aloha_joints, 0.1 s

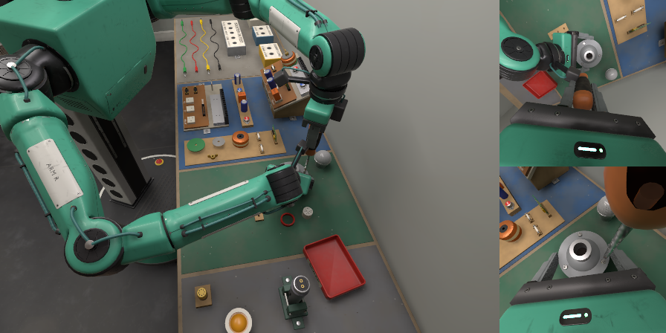R joints 67 36 -71 82 105 -62 -53, 674 -86 852, 2 70 -71, 100 -3 0, 97. L joints 104 -9 -98 41 107 -94 -137, 708 -103 1034, 0 1 -100, 12 99 1, 29. Torso joints 561. Base. Camera 709 -579 1497, -19 59 -78, 95 32 0
[1.820, -0.162, -1.713, 0.716, 1.862, -1.644, -2.389, 0.26, 1.169, 0.624, -1.237, 1.436, 1.832, -1.091, -0.927, 0.89, 0.561, 0.000, 0.000, 0.000]

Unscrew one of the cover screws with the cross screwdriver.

[1.820, -0.162, -1.713, 0.713, 1.863, -1.645, -2.391, 0.00, 1.168, 0.622, -1.236, 1.430, 1.834, -1.093, -0.930, 0.80, 0.561, 0.000, 0.000, 0.000]
